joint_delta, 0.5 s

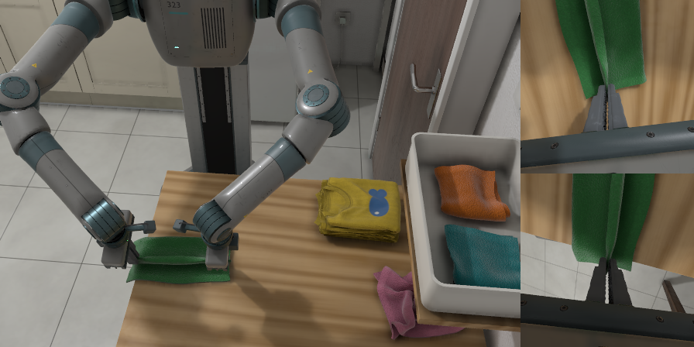R joints 88 22 -115 73 109 -75 -42, 636 -151 45, -27 1 -96, 96 -3 -27, 6. L joints 87 14 -113 68 109 -76 -42, 639 80 44, -27 0 -96, -96 3 27, 4. Torso joints 726. Base. Camera 1388 198 1184, -68 -2 -74, -2 100 -1

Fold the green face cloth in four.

R462460515377536443421502 L460452513355536432411497 B500500500
